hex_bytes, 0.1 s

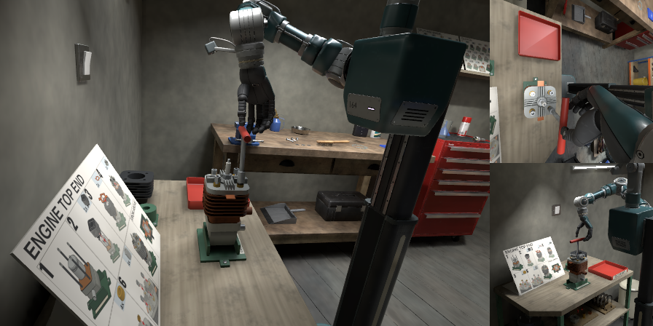R 19 118 674, -4 86 -51, 45 47 76, 37, tips 15 21 124, 21 73 125, 4 73 126, -13 74 122, -28 76 110. Base. Camera 1265, 4 30 95, 99 -12 0

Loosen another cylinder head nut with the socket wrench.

8127E684E6EF8878419B4800800800800800800800800800800800800800800800800800800
